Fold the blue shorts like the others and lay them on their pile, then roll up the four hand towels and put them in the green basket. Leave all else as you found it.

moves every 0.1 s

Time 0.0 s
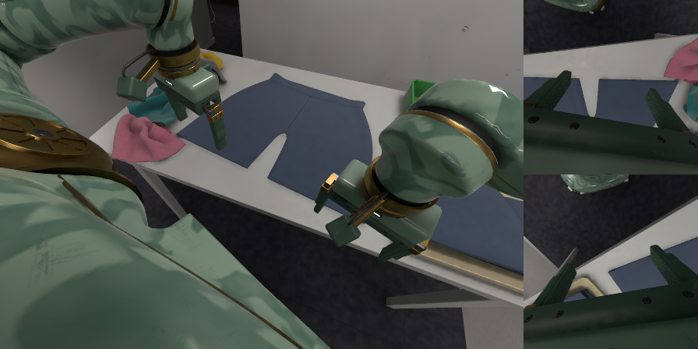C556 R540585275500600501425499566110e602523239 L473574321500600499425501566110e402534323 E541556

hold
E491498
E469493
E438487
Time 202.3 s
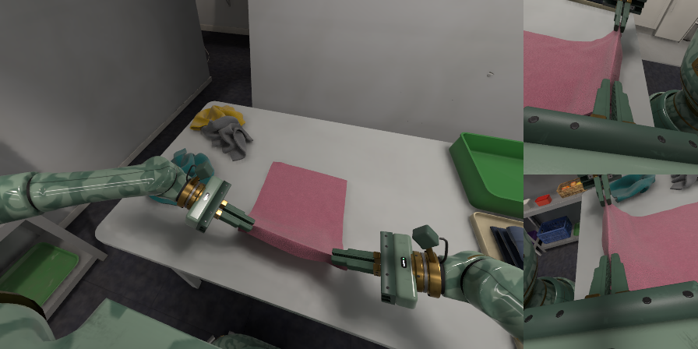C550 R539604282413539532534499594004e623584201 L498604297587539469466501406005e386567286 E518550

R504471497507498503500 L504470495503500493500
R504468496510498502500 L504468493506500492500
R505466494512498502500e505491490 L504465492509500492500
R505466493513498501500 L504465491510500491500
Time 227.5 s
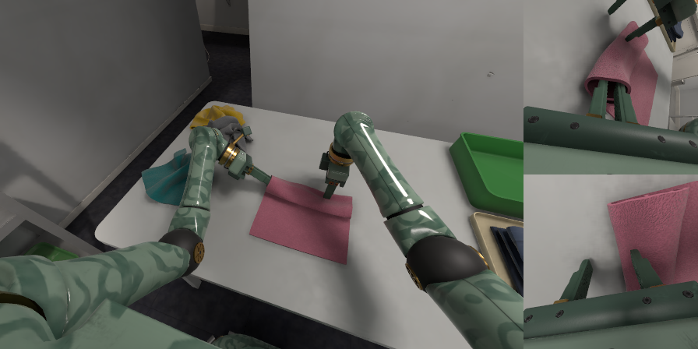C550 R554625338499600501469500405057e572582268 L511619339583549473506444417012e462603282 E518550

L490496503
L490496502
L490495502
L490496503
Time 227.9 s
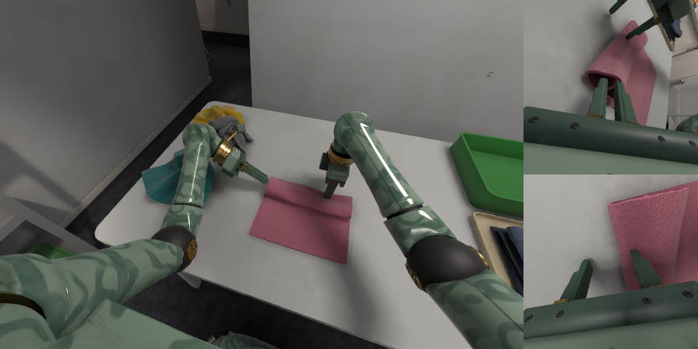C550 R554625338499600501469500405057e572582268 L507618340583549473506444417012e457603284 E518550

L491496503
L491496503
L492496502
L495497501
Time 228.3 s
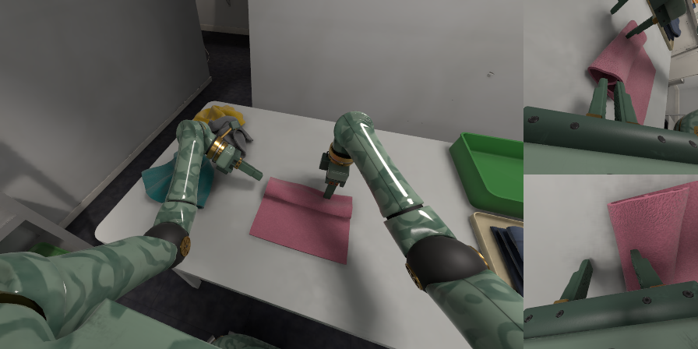C550 R554625338499600501469500405057e572582268 L503616341583549473506444417012e454603285 E518550

L498499500
hold
hold
L500497500498498502500
L500495501496495504504
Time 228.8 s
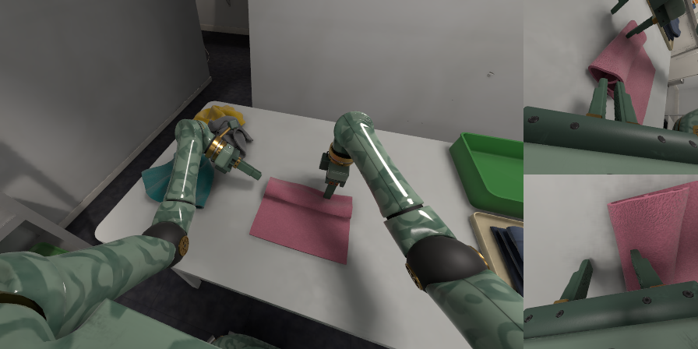C550 R554625338499600501469500405057e572582268 L503616342583549473507443418012e453603285 E518550

L501492502494492507500e501500499
L501491502493490509500
L502490503492490510500
L501491503492489510504
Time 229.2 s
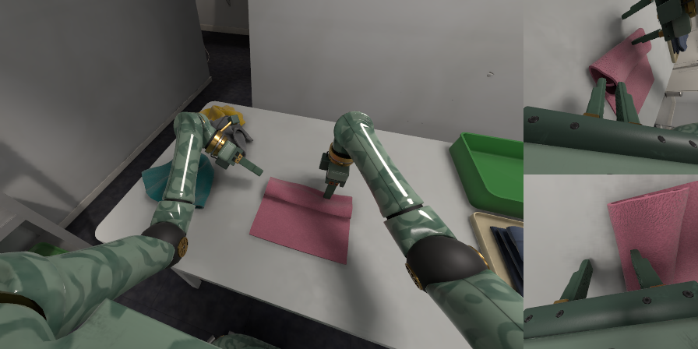C550 R554625338499600501469500405057e572582268 L503612343579557478525437427016e452603286 E518550

L501490503492489509500
L502491502491490509500e486497507
L502492502491490509500e485495509
L501493502492489510505
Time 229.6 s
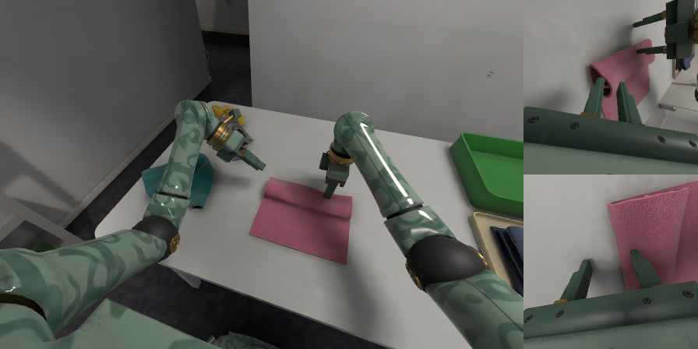C550 R554624338499600501469500405057e572582268 L504609344573566482545433441020e448601288 E518550

L502492501492489510500
L502493501492489509500
L502494502491489509500
L502494502491490509504
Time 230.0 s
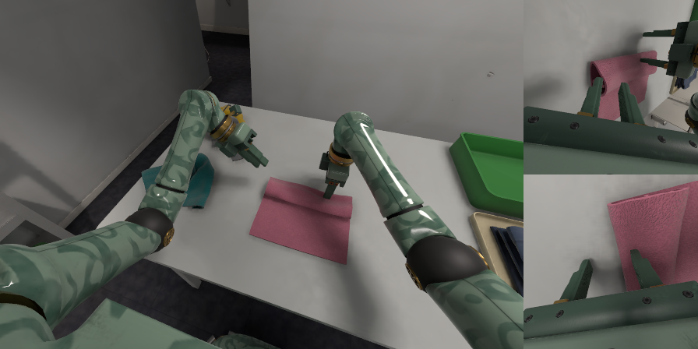C550 R554625338499600501469500405057e572582268 L505606345566574485563435458025e445598292 E518550

L502495501492490510500
L502496501492489510500
L502497501492489509500
L502498501492489509504
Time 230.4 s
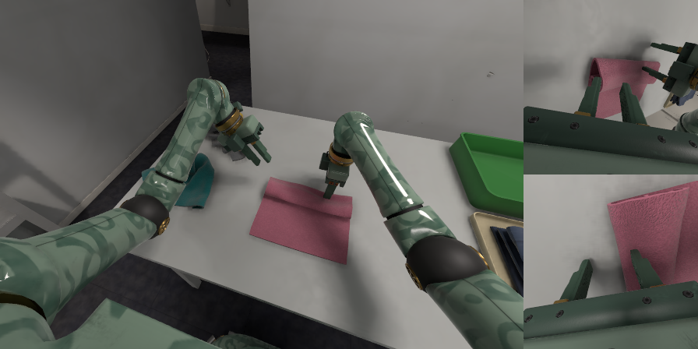C550 R554625338499600501469500405057e572582268 L506605345557581485578441477029e443594297 E518550

L503499500492489509500
L503499501493488508500
L503499501495487507500e503496504
L503500501497486507500
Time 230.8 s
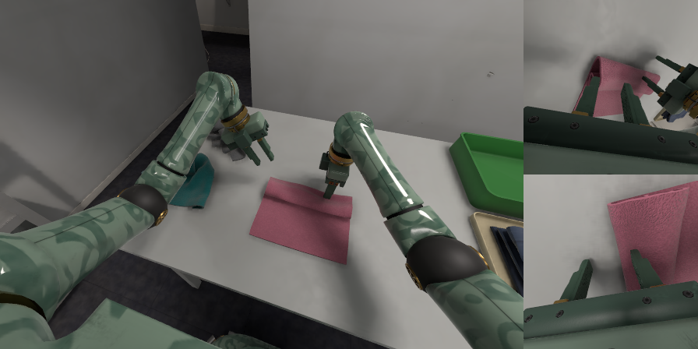C550 R554625338499600501469500405057e572582268 L507605346549586486587450498033e443590300 E518550

L504500502498485506500
L504500502498485506500
L505501501497485506500
L505501501497484506500
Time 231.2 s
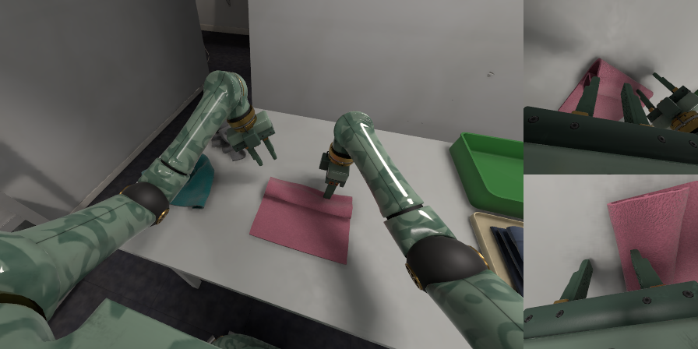C550 R554624338499600501469500405057e572582268 L509605347543590493589459519033e444589301 E518550

L505501501498484506500
L505501501498485506500
L505501500498485506500e507497502
L505502500498485506500e508497502
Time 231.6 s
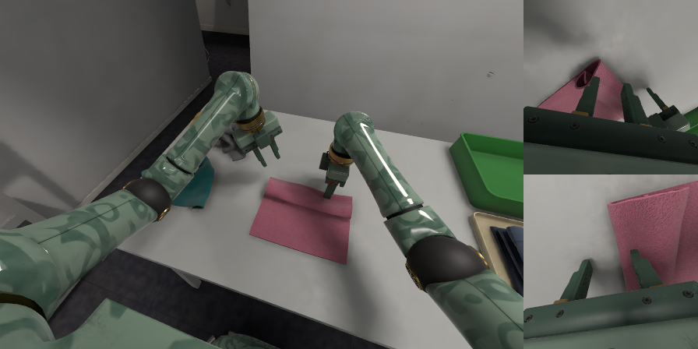C550 R554625338499600501469500405057e572582268 L511606347535594499585469541033e446588303 E518550

L505502500497485506500e507495504
L505503500497485507500e507494505
L506503499498485507500e508494504
L507503499498485506500e509494503
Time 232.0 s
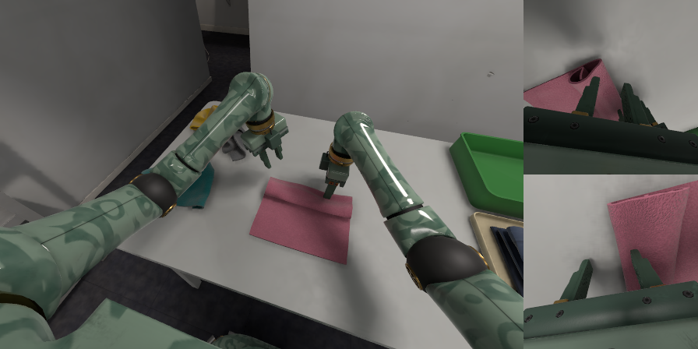C550 R554625338499600501469500405057e572582268 L513608347525597502576479561033e449586304 E518550

L506503499498485506500e509494504
L506504499498485506500e510494504
L507505499497485506500e511494503
L507505498497485506500
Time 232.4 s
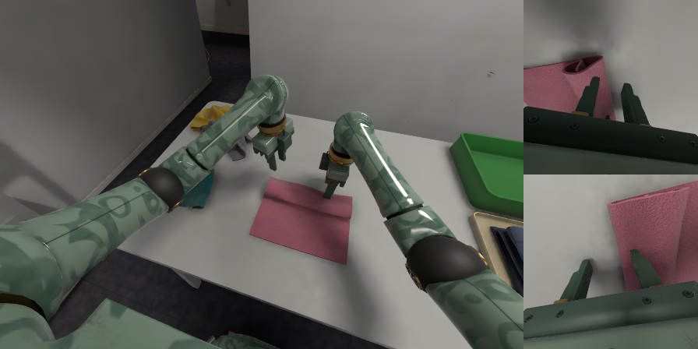C550 R554625338499600501469500405057e572582268 L516610347516599503562488578033e453583306 E518550

L507505498498485506500
L507506498498485506500
L507507498498485506500
L507507498498485506500
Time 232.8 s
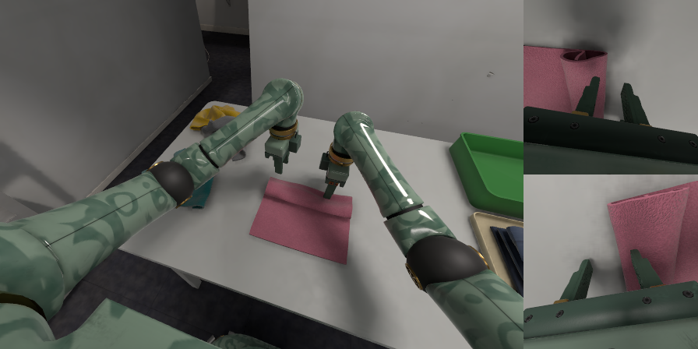C550 R554625338499600501469500405057e571582268 L519613346506600502544496590033e459580307 E518550

L506506498498488505500
L504504498498492503500
L502502499499496502500
hold
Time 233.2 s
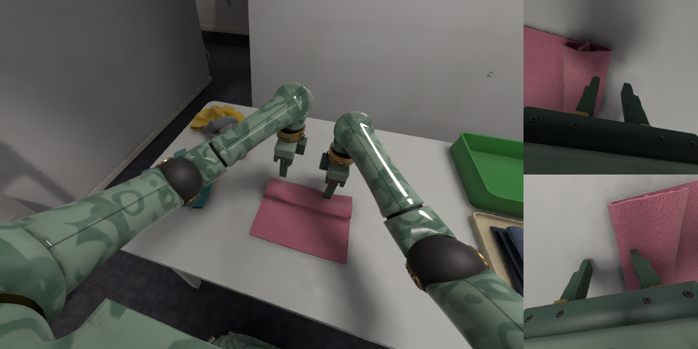C550 R554625338499600501469500405057e572582268 L521615346500600500531501595033e463578307 E518550

hold
hold
R500497500500500499497 L500502500
R500494500500500499491 L501505501
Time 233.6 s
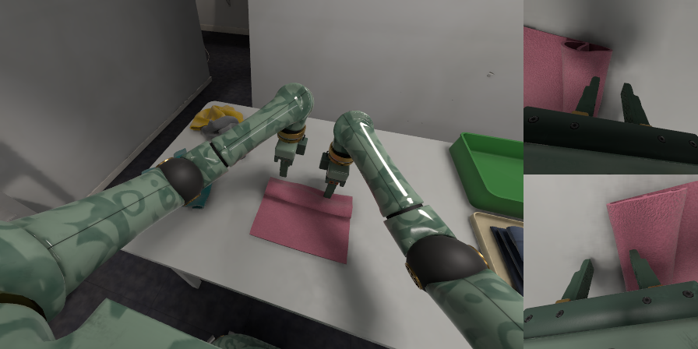C550 R554624338500600500469500405048e571581269 L521616346500600500531500595033e463578307 E518550

R500493499 L503508501
R500493498500500500493 L503510501501500499503
R500494497 L503511500
R499496496500500500495 L502510499
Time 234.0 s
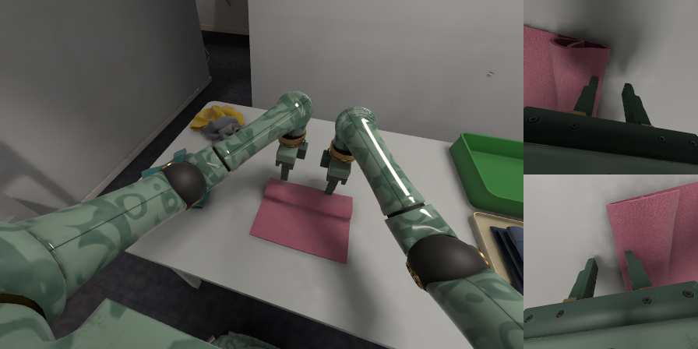C550 R554621338500600501469501405036e572581269 L523620347500600500531500595036e464580306 E518550

R498498495499500500500 L502508498
R498500494 L501507497
R497501493 L499505494
R497502491 L497503491
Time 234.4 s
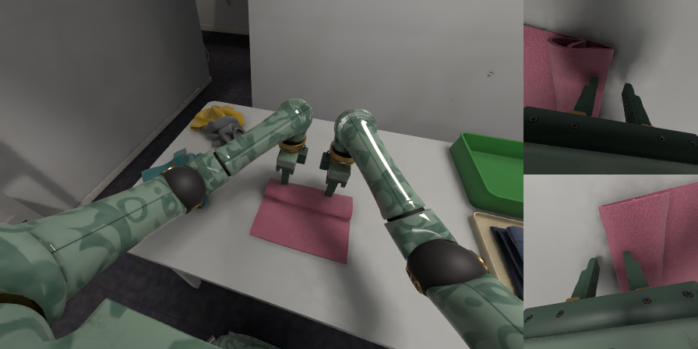C550 R553622335500600500469500405036e572583267 L523623345501600501531499595036e464581304 E518550

R496501489 L496501490
R496500489 L496500490
R497500489 L497499489
R497500489 L497499488e496507496
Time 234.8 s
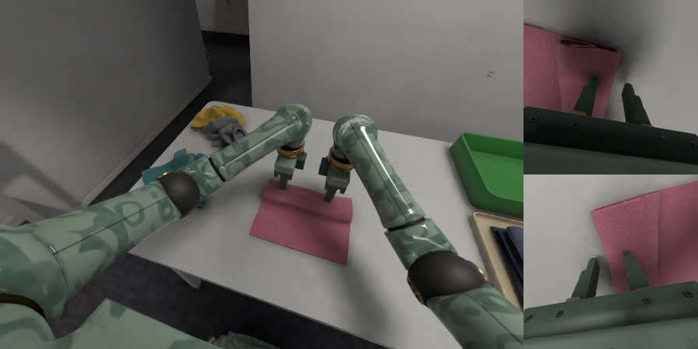C550 R551622331500600500469500405036e573587264 L521623340501600501531499595036e461584303 E518550

R496500489 L496499489
R496500489e507504495 L496500489
R497499491e510501497 L497500491
R498500493e509499498 L498500493
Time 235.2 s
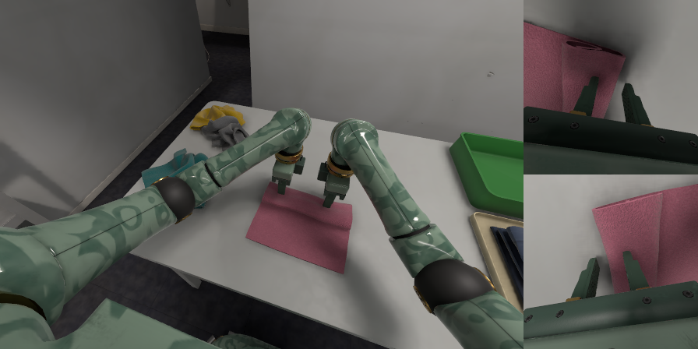C550 R550622327500600500469500405036e575588262 L520623336501600501531499595036e458587302 E518550

hold
hold
hold
hold
R499499497 L500499497
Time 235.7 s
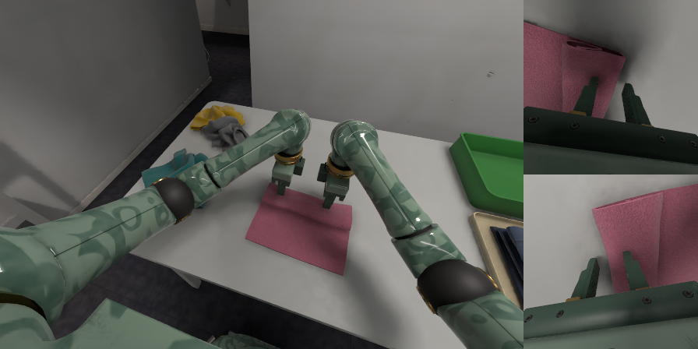C550 R550622326500600500469500405036e577588262 L520623336501600500531499595036e458587302 E518550

R498499495e508499499 L499499495
R498499492e512498499 L497499492
R497499491e511498497 L497500491
R497499490e510499497 L497499490
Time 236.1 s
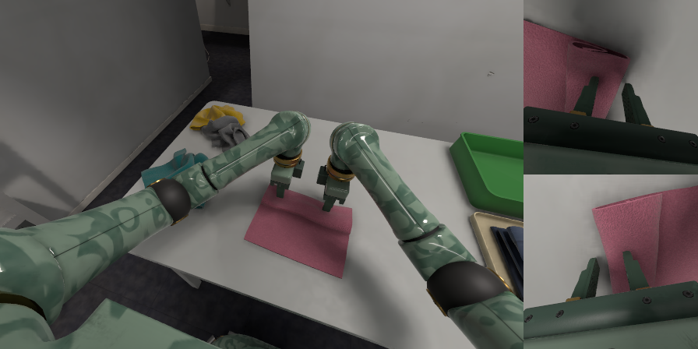C550 R549622323501600500469500405036e580588261 L519623333501600501531499595036e456588301 E518550

R496499489e510498497 L497499489499500500500e492498503
R497499489e511498497 L497500490e490496505
R497499489e510497497 L497499490e491496504
R497500489e510497498 L496499489
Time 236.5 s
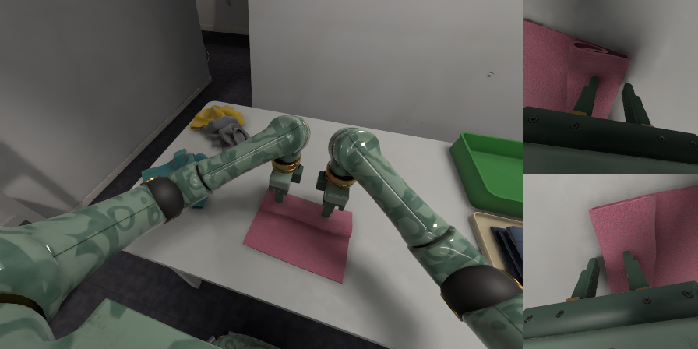C550 R548622319501600500469500405036e585587260 L517623329500600500531500595036e452587303 E518550

R496499490e510497499 L497499490
R497499492e509496499 L498500492
R498499495e507496500 L498500495
Re504497500 L499499497
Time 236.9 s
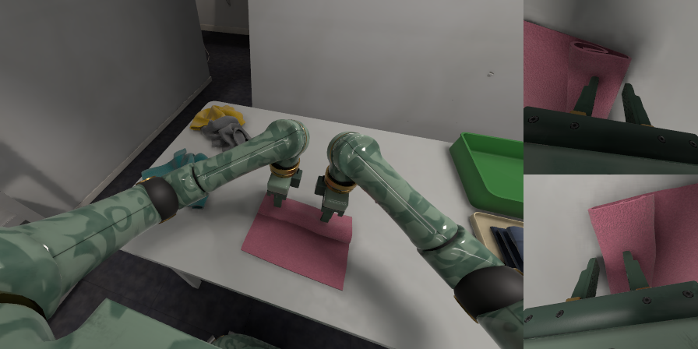C550 R546622316500600500469500405036e588585260 L516623326501600500531500595036e450587303 E518550

hold
hold
R500500499
R500498499500500500505 L500498500500500501505
